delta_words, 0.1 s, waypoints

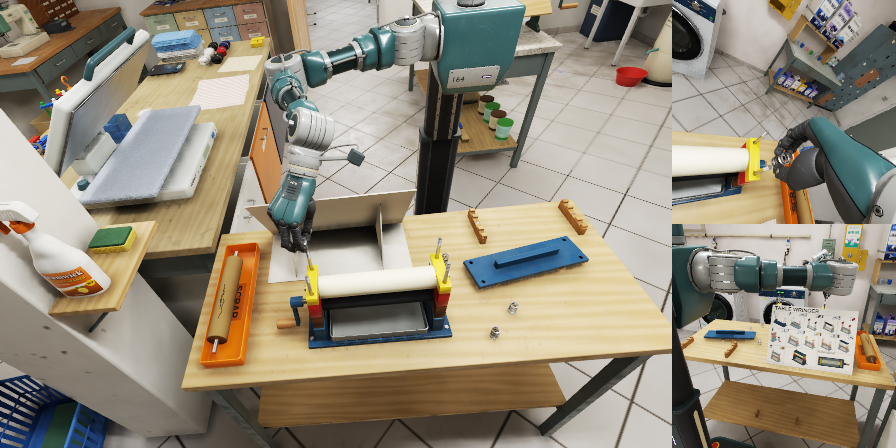R -119 517 471, -3 100 -5, -45 -5 -89, 10, tips 15 35 124, 24 59 125, 7 60 125, -10 43 56, -22 42 51. Base. Camera 1630, -7 71 70, 100 10 0

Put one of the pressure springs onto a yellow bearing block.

R right 4 down 7 away 3 tipaway 0 close 10t501512497i499494498m500495498r500500500l501498502 B500500500
